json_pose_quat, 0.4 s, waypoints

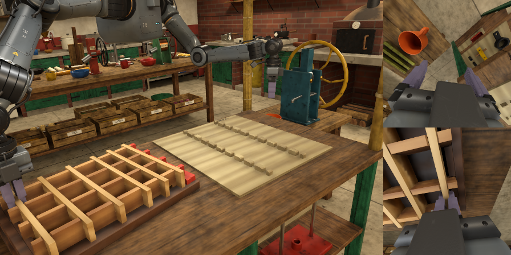R 98 -851 56, 1 0 -100, -47 -88 -1, 11. L 607 117 68, 0 0 -100, 0 -100 0, 94. Base. Camera 661 -1262 435, -29 88 -36, 95 29 -6
{"right": {"position": [0.098, -0.851, 0.056], "rotation": [0.002, -0.971, 0.240, -0.004], "gripper": 0.011}, "left": {"position": [0.607, 0.117, 0.068], "rotation": [0.000, 1.000, 0.000, 0.000], "gripper": 0.094}, "base": [0.000, 0.000, 0.000]}

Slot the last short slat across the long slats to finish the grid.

{"right": {"position": [0.098, -0.851, 0.055], "rotation": [-0.001, -0.971, 0.240, 0.000], "gripper": 0.028}, "left": {"position": [0.607, 0.118, 0.068]}}
